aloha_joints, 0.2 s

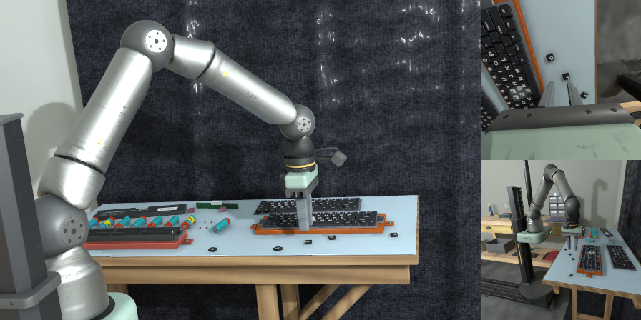R joints 25 37 -23 95 17 51 40, 450 -366 44, 0 0 -100, -100 8 0, 25. Torso joints 453. Camera -1032 -644 548, 94 26 -23, 24 -96 -10
[0.443, 0.650, -0.396, 1.658, 0.300, 0.892, 0.698, 0.23, 0.453]

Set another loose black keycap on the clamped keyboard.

[0.491, 0.647, -0.350, 1.688, 0.275, 0.853, 0.522, 0.23, 0.452]
